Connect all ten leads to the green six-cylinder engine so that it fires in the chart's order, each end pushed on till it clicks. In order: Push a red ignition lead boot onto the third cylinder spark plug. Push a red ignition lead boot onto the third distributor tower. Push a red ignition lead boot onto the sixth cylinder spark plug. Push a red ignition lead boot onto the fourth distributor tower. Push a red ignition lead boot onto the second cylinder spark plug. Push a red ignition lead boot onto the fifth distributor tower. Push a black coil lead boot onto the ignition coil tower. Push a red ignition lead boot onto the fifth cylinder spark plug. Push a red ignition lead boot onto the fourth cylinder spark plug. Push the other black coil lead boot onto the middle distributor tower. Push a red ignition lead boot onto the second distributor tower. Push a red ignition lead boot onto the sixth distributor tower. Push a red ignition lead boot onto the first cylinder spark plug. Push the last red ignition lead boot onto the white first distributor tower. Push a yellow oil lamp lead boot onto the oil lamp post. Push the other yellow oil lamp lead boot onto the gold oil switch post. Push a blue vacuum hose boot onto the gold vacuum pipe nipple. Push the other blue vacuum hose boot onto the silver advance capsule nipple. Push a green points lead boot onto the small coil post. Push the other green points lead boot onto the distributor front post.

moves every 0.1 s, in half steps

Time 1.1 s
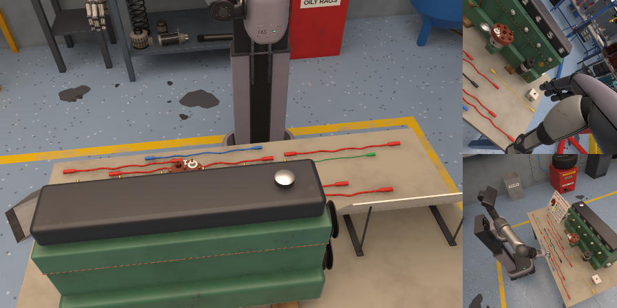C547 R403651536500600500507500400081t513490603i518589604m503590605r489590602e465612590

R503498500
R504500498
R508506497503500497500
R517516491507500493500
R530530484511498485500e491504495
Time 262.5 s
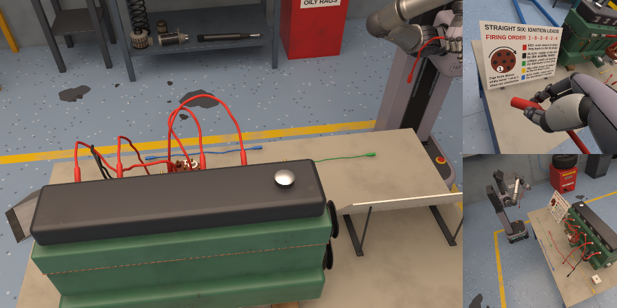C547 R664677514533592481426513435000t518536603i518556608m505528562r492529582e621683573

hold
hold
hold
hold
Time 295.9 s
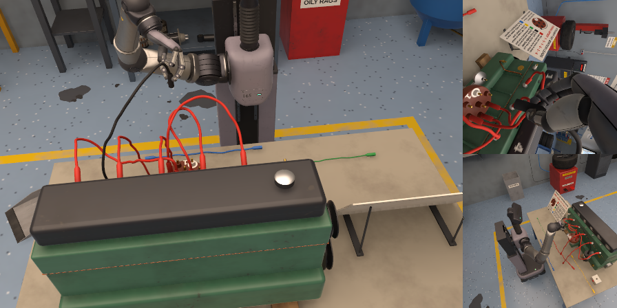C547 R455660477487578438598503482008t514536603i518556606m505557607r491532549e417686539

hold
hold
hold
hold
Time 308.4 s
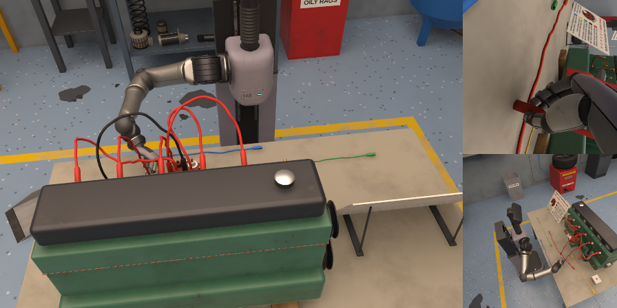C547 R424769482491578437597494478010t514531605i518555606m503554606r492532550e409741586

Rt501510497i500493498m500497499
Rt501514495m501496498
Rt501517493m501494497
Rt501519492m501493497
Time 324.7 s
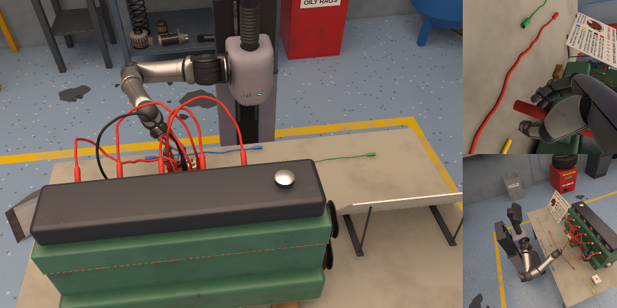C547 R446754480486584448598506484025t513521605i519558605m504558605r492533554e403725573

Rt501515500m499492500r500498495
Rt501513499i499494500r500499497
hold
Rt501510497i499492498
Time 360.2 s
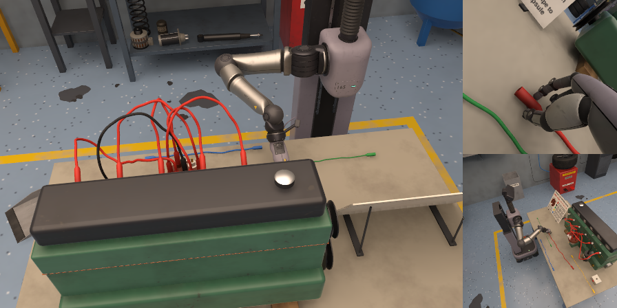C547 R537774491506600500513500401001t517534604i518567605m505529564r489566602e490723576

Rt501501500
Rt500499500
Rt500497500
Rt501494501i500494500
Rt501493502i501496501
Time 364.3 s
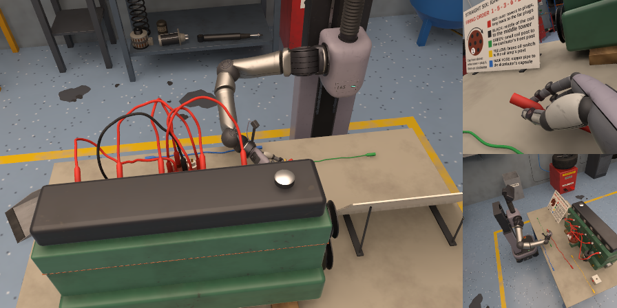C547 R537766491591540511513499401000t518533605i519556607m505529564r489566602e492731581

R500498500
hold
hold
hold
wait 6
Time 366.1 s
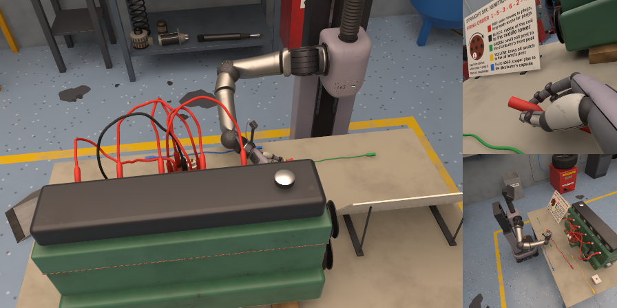C547 R537766491592537511512499401000t518529606i519552606m505529564r489551599e492732581

Rt502515495r501493497
hold
hold
Rt499498501r501496500
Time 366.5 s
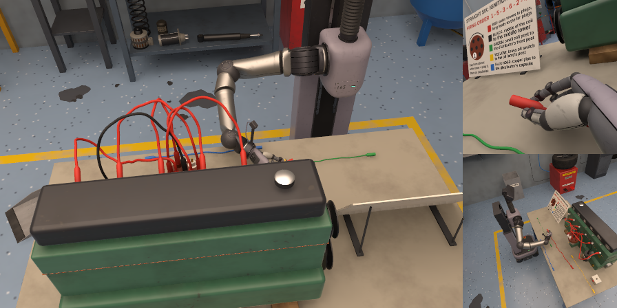C547 R537766491592537511512499401000t519534605i519556607m505529564r490544596e492732581

Rt498496502r501493496
Rt497495502
Rr501493496
Rt499504499r501494495
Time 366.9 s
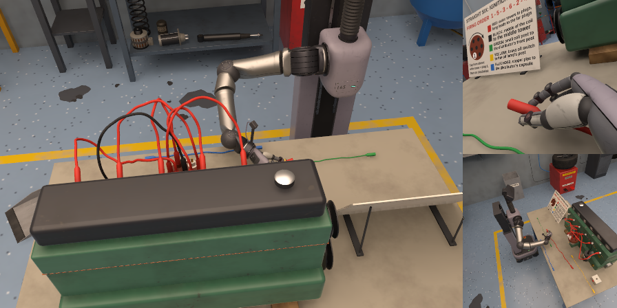C547 R537766491592537511512499401001t516526607i519550606m505529564r491536592e492732581

Rt501505498r501494495
Rt502503498r500494495
Rt503503498r501495495
hold
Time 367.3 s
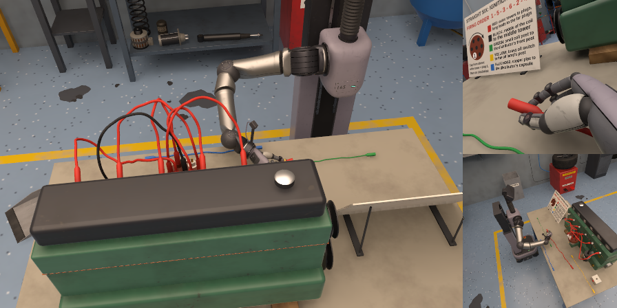C547 R537766491592537511512499401000t518526606i519550606m505528563r492531588e492732581

hold
hold
Rt499506500r499506505
Rt498503501
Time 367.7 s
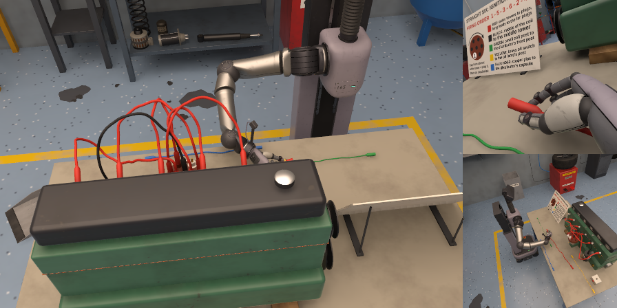C547 R537766491592537511512499401000t518526606i519550606m505528563r492531588e492732581

Rt497503501r499506505
Rt498506499r499506505
Rt501512498r500507504
Rt503512497r500507504
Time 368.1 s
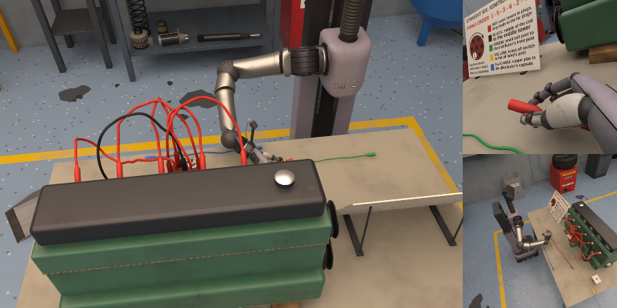C547 R537766491592537511512499401000t515529607i519551606m505529564r491541595e492732581

Rt505509498r500507504
hold
hold
hold
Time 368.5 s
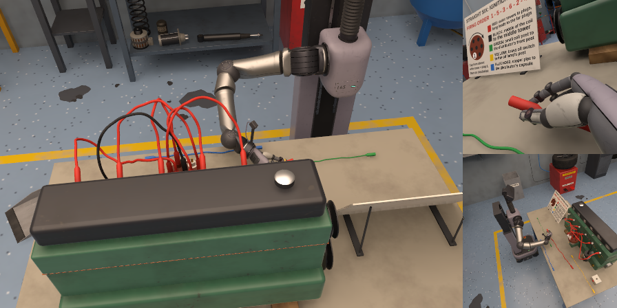C547 R537766491592537511512499401000t519530606i519553606m505529564r490546599e492732581

R500504500502500491500
R500506500502500483500
R500510500503500476500
R500510500503500473500
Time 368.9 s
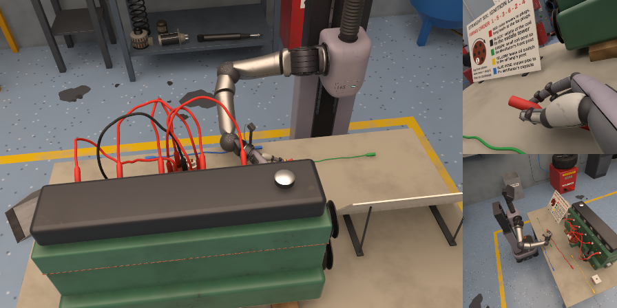C547 R537766491595529512512499401000t519530606i519553606m505529564r490546599e492733580

hold
hold
R501500499501500496500
hold
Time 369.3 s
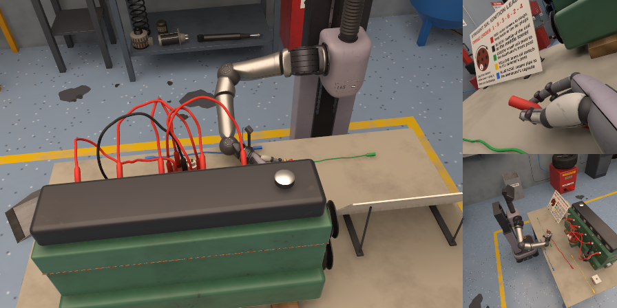C547 R537767491597523512512500401000t519530606i519553606m505529564r490546599e492734579

hold
hold
hold
Rt499501498r500493496
Rt497498499
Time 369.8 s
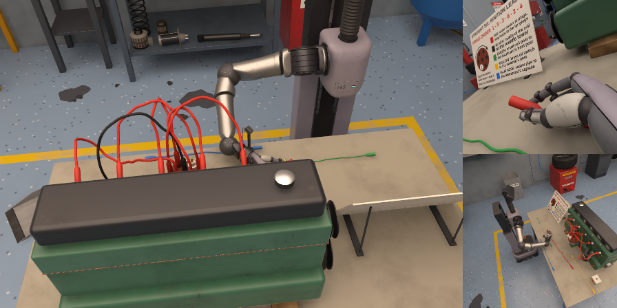C547 R536767491597522512512500401000t519530606i519553606m505529564r490546599e492734578

Rt496498498r500493496
Rt497502498r501493496
Rt500507498r501494495
Rt502509499r501494495
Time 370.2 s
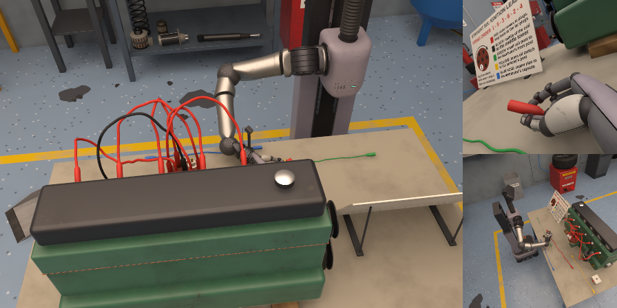C547 R537767491597522512512500401000t515527605i519550606m505529563r491536592e492734578

Rt503504501r500494495
hold
hold
hold
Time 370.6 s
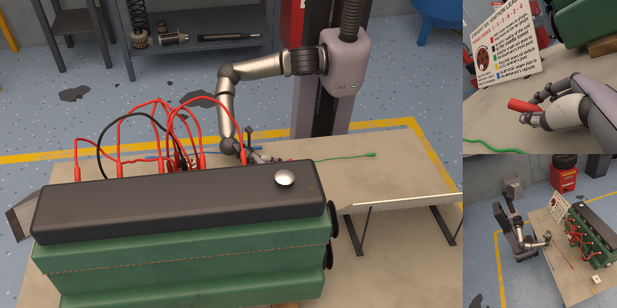C547 R537767491597522512512500401000t517528606i519551606m505528563r491532589e492734578

hold
Rt501504499r500499497
Rt502508497r501495495
Rr501495495
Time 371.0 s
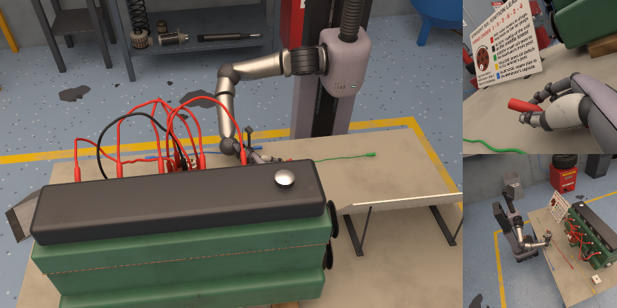C547 R537767491597522512512500401000t517528606i519551606m505528562r491531587e492734578

Rt502510497r501495495
Rt502512496
Rt501514496
Rt500513497r500497496
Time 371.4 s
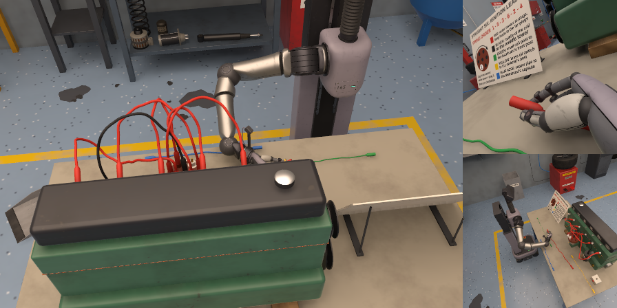C547 R537767491597522512512500401000t519531605i519553606m505528562r492529585e492734578

hold
hold
hold
R506468503501502501500
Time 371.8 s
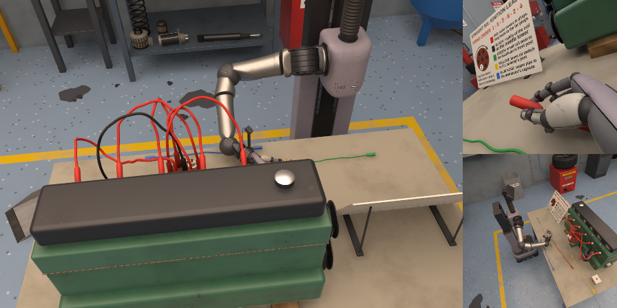C547 R536767491597522512512500401000t519532606i519554606m505528562r492529585e492734578

R509434502503502503500
R510396504508506510500
R510374504512510516500
R510360504517514523500e500474535
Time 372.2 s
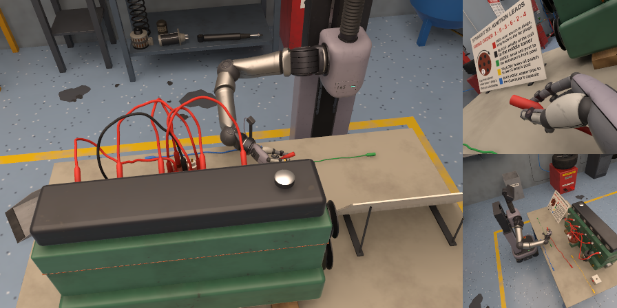C547 R538755491596526511510503401000t519532606i519554606m505528562r492529584e492732583

R513350504520516526500
R513346504521518527500
R511344502521518527500
R511344502523518529500
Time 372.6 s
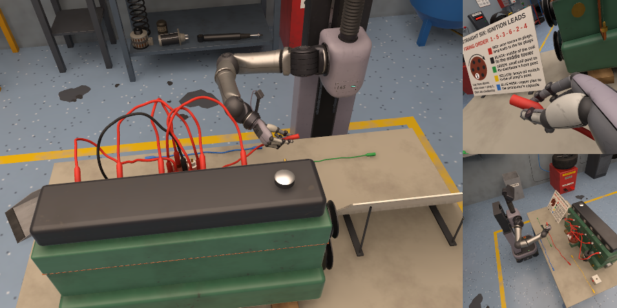C547 R539735492593537507502513401000t519532606i519554606m505528562r492529584e491727585

R513342501523518529500
R514342502523518529500
R514342502523520529500
R513342504523520529500
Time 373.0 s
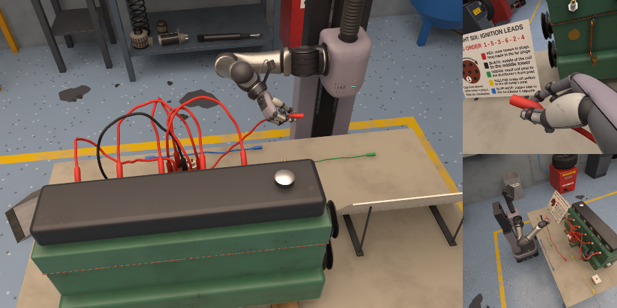C547 R540709492585552504488526404000t519532606i519554606m505528562r492529584e490720575

R513342504523520529500
R514342502523520529500
R514350502521518527500
R511390502515514519500
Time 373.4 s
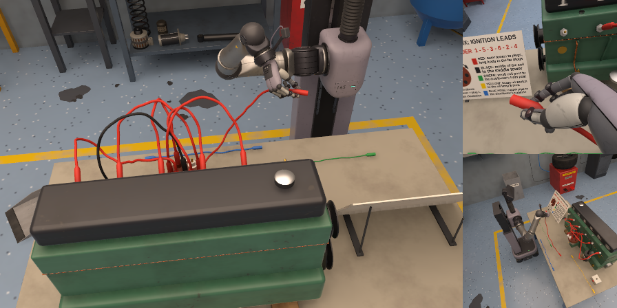C547 R541685492577564502474534410000t519532606i519554606m505528562r492529584e493708556

R509434502
hold
R501490501501500501500
hold
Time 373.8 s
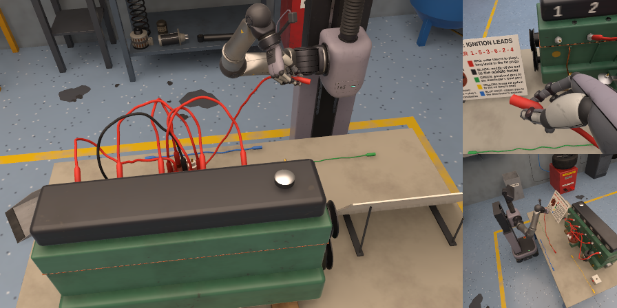C547 R542677492574567502469536412000t519532606i519554606m505528562r492529584e496702549

hold
R503500500
hold
hold
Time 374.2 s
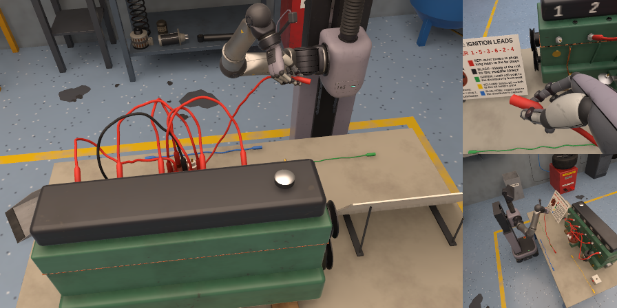C547 R542678492574567502469537412000t519532606i519554606m505528562r492528584e496702549

R503500500501500501500
B500504500
B500514500
B500530500
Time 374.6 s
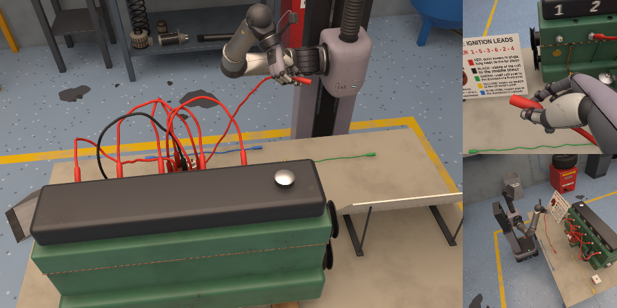C547 R543678492574567503469537412000t519532606i519554606m505528562r492528584e499702549

B499545500
B499555499
B499559499
B499559500
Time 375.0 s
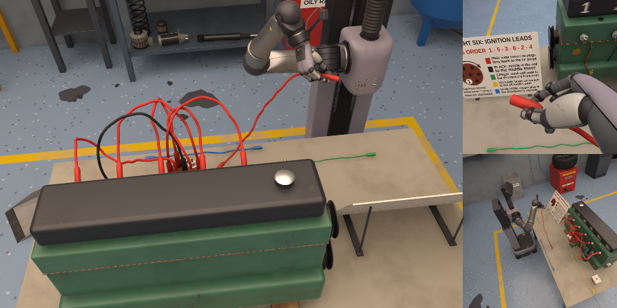C547 R565677495574568502469537412000t519532606i519554606m505528562r492528584e519702551

B499553500
B500543500
B500529500
hold
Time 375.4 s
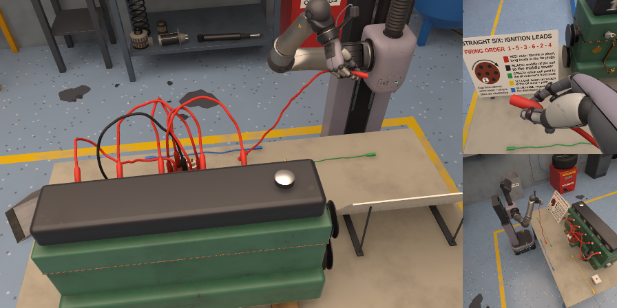C547 R584677496574568502469537412000t519532606i519554606m505528562r492528584e537702554

hold
hold
hold
hold
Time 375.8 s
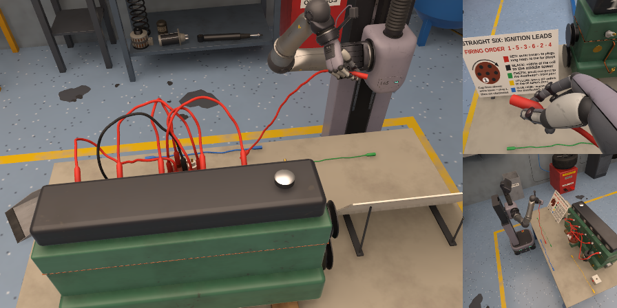C547 R583678496574567502469537412000t519533606i519554607m505528562r492528583e538702554

hold
hold
hold
R499486489499506516500
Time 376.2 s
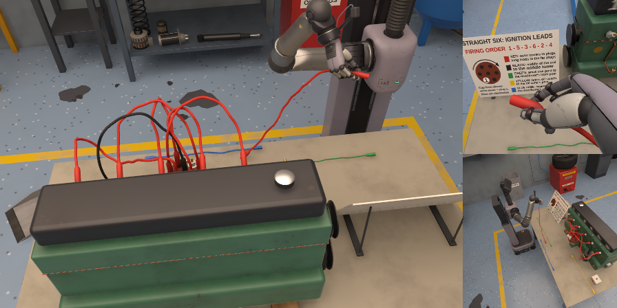C547 R583678496574567502469537412000t519533606i519554607m505528562r492528583e538702554

R496474478497512530500
R494464468496516543500e534440469
R493460464495518547500e537428477
R491458462495520550500e539424487
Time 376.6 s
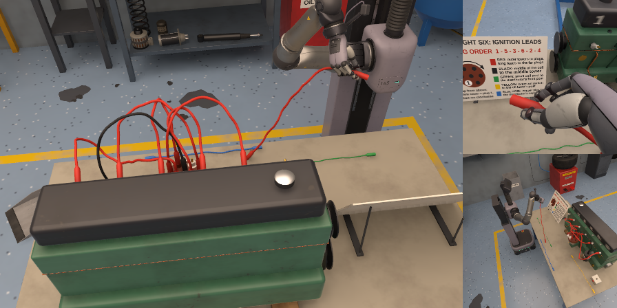C547 R582674492561579497458530414000t519533606i519554607m505528562r492527583e542695549

R490458464494520548500e541424494
R490458464492522550500e541426500
R491458462491522549500e543430504
R491458462490522550500e544436502
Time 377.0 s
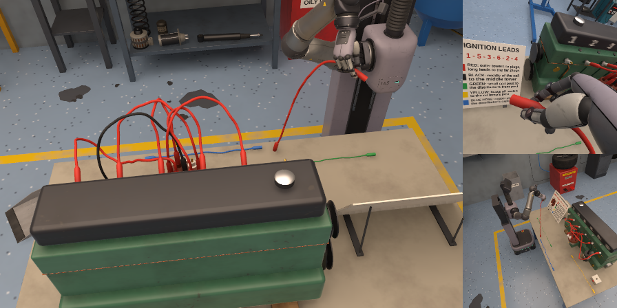C547 R579668486538592489443514419000t519533606i519555607m505528562r492527583e548683548

R493460464488522549500
R491460465488522549500
R491462465487522547500
R491460462485524546500
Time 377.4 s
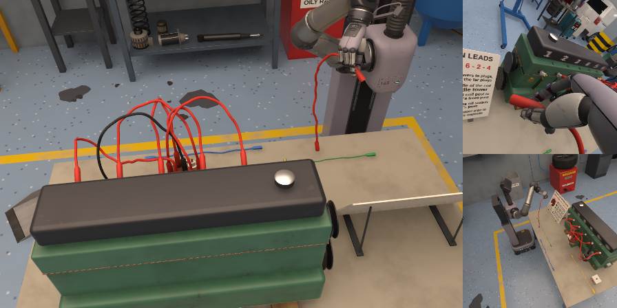C547 R576662480512597481433494426000t519533606i519555607m505528562r492528583e555675548

R493462464484524545500
R493462464482522546500
R493462464482522546500
R491464462479522546500
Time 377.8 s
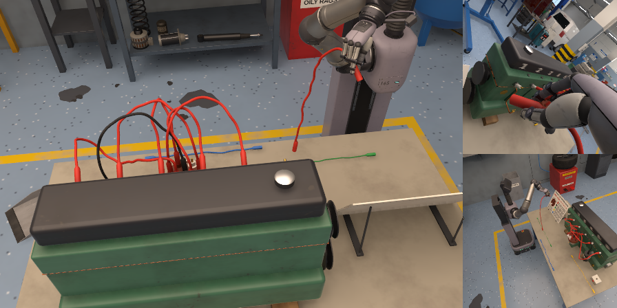C547 R574657474486595473429471436000t519533606i519555607m505528562r492528583e561671546

R491466462479522543500e528488485
R486476462479518541500
R478488461483516536500
R463512461487512526500
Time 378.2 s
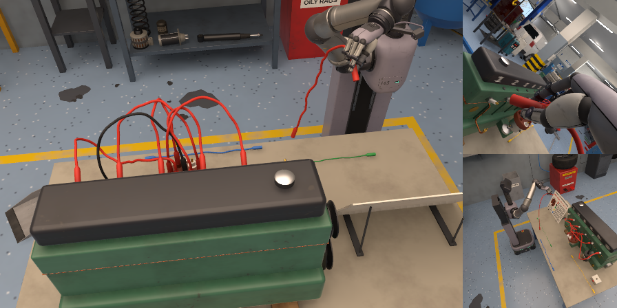C547 R571652467462586466431449448000t519533606i519555607m505528562r492528583e565669544

R449532461
R436552463496504507500
R429564462
R425570464
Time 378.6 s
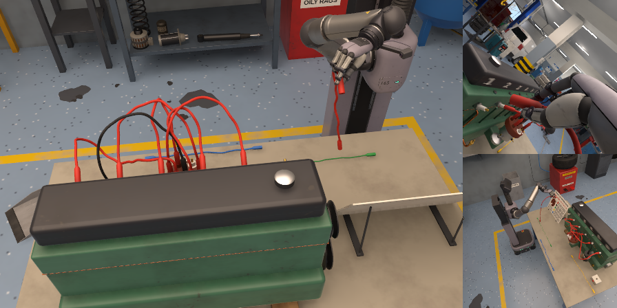C547 R563657462455582465433443452000t519533605i519555607m505528562r492528583e560673543

R426572462
R425572464e457550499
R425572464
R425570464
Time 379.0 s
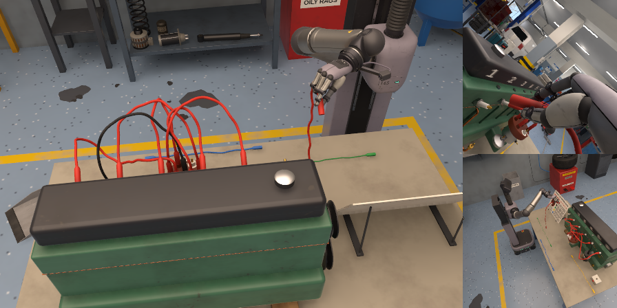C547 R549670455455582465433443452000t519533605i519555607m505528562r492528583e554680543

R425570464
R426570462
R423570463
R423572463
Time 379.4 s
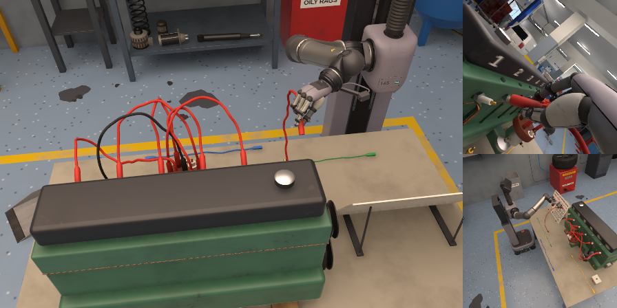C547 R537681449455582465433443452000t519533605i519555607m505528562r492528583e550686543

R429568465
R448550474
hold
hold
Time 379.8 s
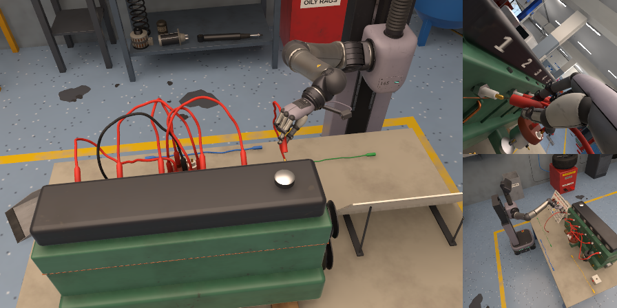C547 R528690445455582465433443452000t519533605i519555607m505528562r492528583e548690543

R499500501
hold
hold
hold
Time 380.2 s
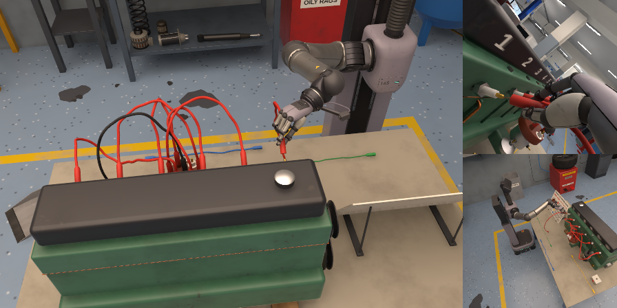C547 R527691445455582465433443452000t519533605i519555607m505528562r492528583e548690543

hold
hold
R503494503
hold
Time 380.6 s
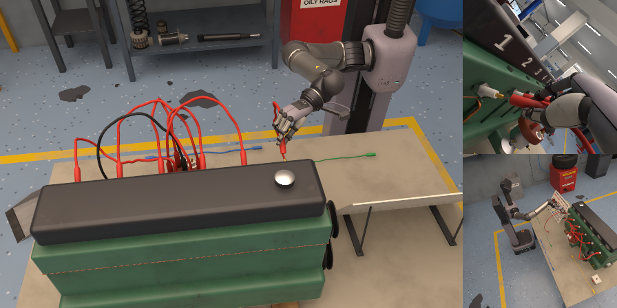C547 R527690445455582465433443452000t519533605i519555607m505528562r492528583e548690543

hold
hold
R503498500
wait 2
R503504497497498500500
R503510494494496497500
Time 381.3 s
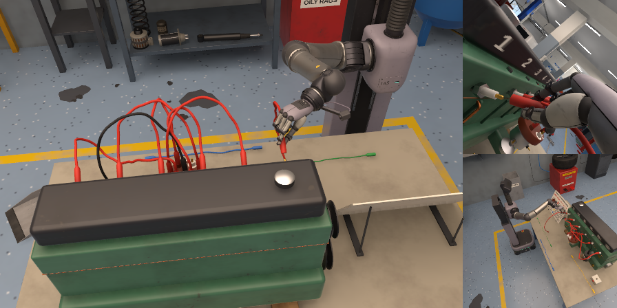C547 R528690444455582464433443452000t519533605i519555607m505528562r492528583e548690543

R502514491494496497500
R504512490
R504510487497498500500
R504510487
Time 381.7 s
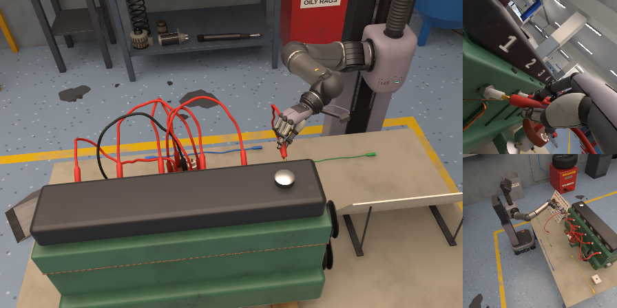C547 R528692443457581461433442453000t519533605i519555607m505528562r492528583e547691543

R504510487
R502508486
R502508486
R502512483
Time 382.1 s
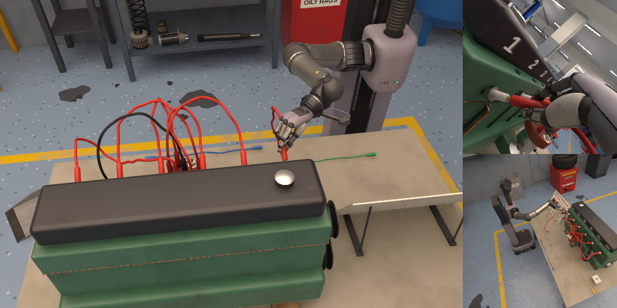C547 R528693441456581461434442453000t519533606i519555607m505528561r492528583e548691541

R502514480
R502516480
R503518479e506508484
R503520476
